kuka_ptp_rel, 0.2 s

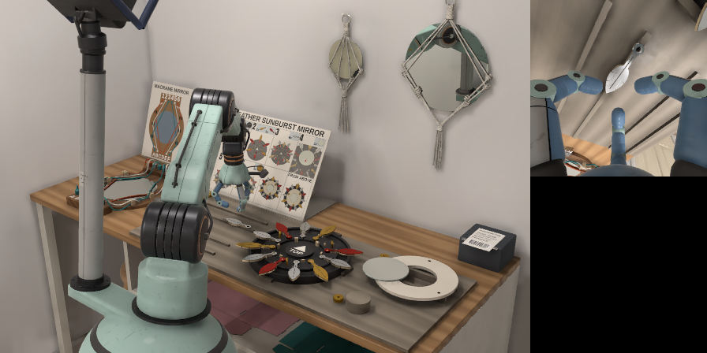R joints -32 52 63 -6 58 -148, 527 341 75, 0 -1 -100, -100 -5 0, 42, tips 0 -29 133, 25 14 133, -25 14 132. Torso joints 259. Base. Camera -857 -932 950, 71 59 -38, 64 -77 -2

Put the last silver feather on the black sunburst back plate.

PTP_REL {A1 -0.06, A2 1.85, A3 -0.26, A4 -0.08, A5 -1.63, A6 -0.01}
GRIP(41.7)
